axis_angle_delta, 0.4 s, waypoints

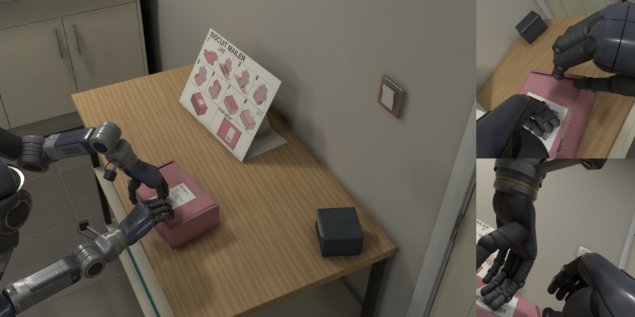R 456 -242 952, 87 5 -49, 50 -9 86, 18, tips 15 30 124, 21 64 125, 4 63 125, -12 64 122, -28 65 110. L 463 -151 921, -9 9 -99, -74 66 13, 49, tips 15 -14 124, 21 -79 125, 5 -78 126, -13 -80 121, -28 -82 109. Base. Camera -114 -1211 2092, 50 57 -65, 75 -66 0

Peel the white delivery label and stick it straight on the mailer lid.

right position: 0.0 0.0 0.0; gripper: 1.8; thumb: 0.0 0.0 0.0; index: 0.0 0.1 0.0; middle: 0.0 0.0 0.0; ring: 0.0 0.0 0.0; little: 0.0 0.0 0.0
left position: -0.4 0.1 -0.3; rotation: 0.41 0.52 0.75 0.7; gripper: 5.0; thumb: 0.0 -0.1 0.0; index: 0.0 0.0 0.0; middle: -0.1 -0.1 0.0; ring: 0.0 0.0 0.0; little: 0.0 0.0 0.0
base: 0.0 0.0 0.0
